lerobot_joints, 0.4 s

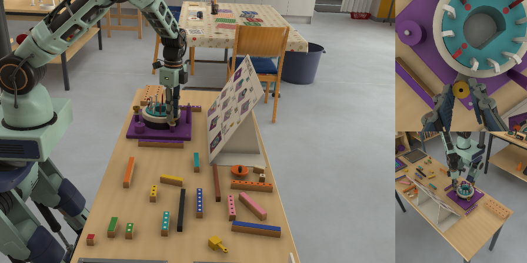R joints 0 44 48 105 -41 50 -88, 426 278 93, 0 0 -100, 42 91 0, 25. Torso joints 357. Base. Camera 497 -1003 686, 2 89 -46, 100 0 4
{"j1.pos": 0.3, "j2.pos": 43.6, "j3.pos": 47.5, "j4.pos": 105.2, "j5.pos": -41.4, "j6.pos": 50.3, "j7.pos": -87.8, "grip.pos": 18, "t1.pos": 357.0, "forward.pos": 0.0, "left.pos": 0.0, "turn_left.pos": 0.0}

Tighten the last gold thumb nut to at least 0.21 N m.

{"j1.pos": -6.6, "j2.pos": 39.4, "j3.pos": 37.5, "j4.pos": 105.3, "j5.pos": -32.3, "j6.pos": 46.4, "j7.pos": -45.7, "grip.pos": 11, "t1.pos": 357.1, "forward.pos": 0.0, "left.pos": 0.1, "turn_left.pos": 0.0}
